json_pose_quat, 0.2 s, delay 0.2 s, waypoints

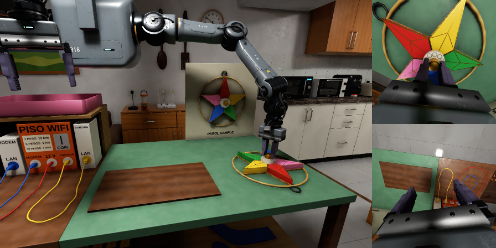R 458 36 378, 2 6 -100, 42 -91 -4, 94. L 203 731 64, 0 0 -100, -79 -61 0, 27. Base. Camera 885 326 396, -96 6 -27, 6 100 0
{"right": {"position": [0.458, 0.036, 0.378], "rotation": [0.027, -0.976, -0.215, -0.017], "gripper": 0.094}, "left": {"position": [0.203, 0.731, 0.064], "rotation": [0.001, 0.896, -0.443, 0.002], "gripper": 0.027}, "base": [0.000, 0.000, 0.000]}

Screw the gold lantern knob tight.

{"right": {"position": [0.459, 0.036, 0.377]}, "left": {"rotation": [0.001, 0.913, -0.408, 0.002], "gripper": 0.040}}
